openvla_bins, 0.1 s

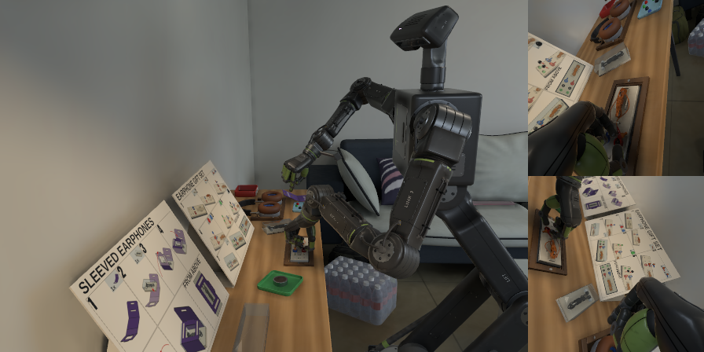R 102 47 1525, -30 91 30, -70 0 -71, 0, tips 21 44 80, 17 47 124, 6 44 75, -10 41 66, -22 39 60. L 125 235 1279, 7 98 18, 59 11 -80, 4, tips 18 -34 107, 18 -62 108, 7 -44 75, -10 -40 66, -22 -39 59. Base. Camera 567, -3 -97 -25

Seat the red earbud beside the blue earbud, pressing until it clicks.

128 128 128 128 128 128 0 128 128 128 128 128 128 128 128 128 128 128 128 128 128 128 129 128 128 128 128 128 9 128 128 128 128 128 128 128 128 128 128 128 128 128 128 128 128 128 128
